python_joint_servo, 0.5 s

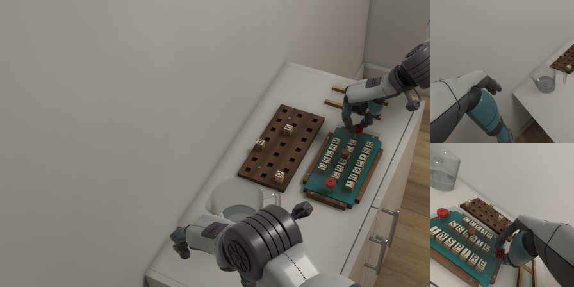R joints 128 49 -92 135 52 -75 75, 619 -50 70, 4 3 -100, 96 29 5, 0, tips 7 47 153, 39 70 154, 9 55 87. L joints 89 109 -30 115 101 -71 16, 538 570 307, 0 1 -100, -100 0 0, 119, tips 22 14 152, 30 -130 154, 6 -130 154. Torso joints 279. Camera 138 923 1242, 48 -45 -75, -76 -64 -9
right.servo_j([2.239, 0.855, -1.611, 2.361, 0.914, -1.309, 1.316])
right.gripper.move(0.000)
right.move_thumb(0.007, 0.047, 0.153)
right.move_index(0.039, 0.070, 0.154)
right.move_middle(0.009, 0.055, 0.087)
left.servo_j([1.558, 1.901, -0.530, 2.014, 1.765, -1.232, 0.272])
left.gripper.move(0.119)
left.move_thumb(0.022, 0.014, 0.152)
left.move_index(0.030, -0.130, 0.154)
left.move_middle(0.006, -0.130, 0.154)
torso.move(0.279)

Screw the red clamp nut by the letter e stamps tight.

right.servo_j([2.239, 0.856, -1.611, 2.361, 0.915, -1.309, 1.316])
right.move_thumb(0.019, 0.049, 0.152)
right.move_index(0.030, 0.065, 0.152)
right.move_middle(0.009, 0.055, 0.086)
